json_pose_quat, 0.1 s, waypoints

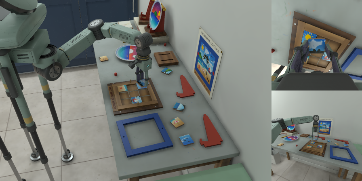R 724 41 81, 1 0 -100, 59 -80 0, 51. Base. Camera 770 -1087 959, -6 76 -64, 100 7 0
{"arm": {"position": [0.724, 0.041, 0.081], "rotation": [0.001, 0.950, 0.313, 0.003], "gripper": 0.051}, "base": [0.000, 0.000, 0.000]}

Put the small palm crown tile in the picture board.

{"arm": {"position": [0.731, 0.026, 0.066], "rotation": [0.001, 0.979, 0.203, 0.003], "gripper": 0.042}}
